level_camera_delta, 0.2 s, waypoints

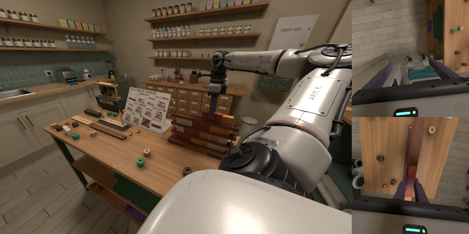R 187 282 537, 1 100 0, 45 0 89, 25. L -299 33 -33, 0 100 0, 46 0 89, 128. Base. Head -63 29. Camera 525, 0 48 88, 100 0 0

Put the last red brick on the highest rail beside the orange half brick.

R500506500500500500476 L500500499 B500500500
